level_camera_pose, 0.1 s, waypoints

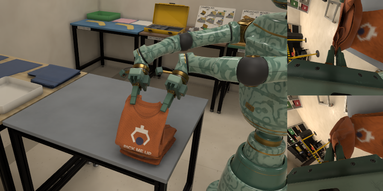R -25 471 863, -16 65 -74, 27 75 60, 7. L 89 472 815, -42 65 -63, 26 75 61, 6. Base. Camera 686, 1 45 89, 100 -3 0
R494618466484565426527575560007 L522618454458565437526575561006 B500500500

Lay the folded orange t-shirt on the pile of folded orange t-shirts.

R496621470483562423526578557005 L524622458458567439527574562006
